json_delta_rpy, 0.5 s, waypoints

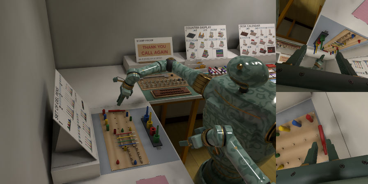R 459 -569 73, 37 -15 -92, -39 -92 0, 25. L 385 -7 196, -2 -71 -71, 100 -2 0, 80. Base. Camera 990 510 901, -45 -72 -53, -87 50 5

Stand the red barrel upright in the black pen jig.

{"right": {"position": {"x": 0.7, "y": 0.0, "z": -57.2}, "rotation": {"roll": -0.6, "pitch": -1.5, "yaw": 0.3}}, "left": {"position": {"x": 0.2, "y": 0.0, "z": 0.1}}, "base": {"forward": 0.1, "left": -0.1, "turn_left": 0.0}}
